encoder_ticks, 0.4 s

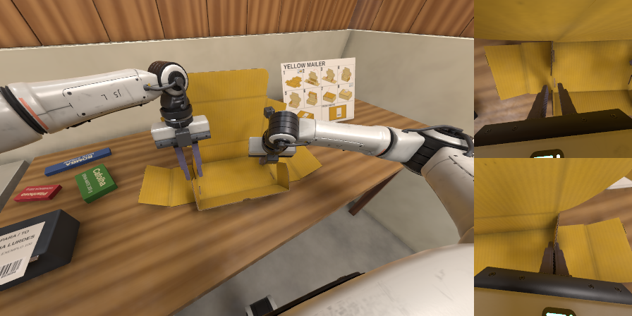R joints 73 53 -76 118 -130 89 -98, 518 -259 22, 49 -16 -86, -33 -94 -1, 2. L joints 100 4 -97 66 -73 92 -118, 490 -8 74, -10 0 -99, 2 -100 0, 26. Torso joints 255. Base. Head -19 43. Camera 145 -26 430, 70 -24 -68, -33 -94 0
2874,2653,1178,3392,574,3066,931,2,3189,2095,946,2798,1218,3090,707,26,255,0,0,2048,1829,2535

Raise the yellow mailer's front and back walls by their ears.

2862,2653,1174,3365,596,3038,908,0,3280,2133,923,2908,1265,3067,1139,46,253,0,0,2048,1829,2535
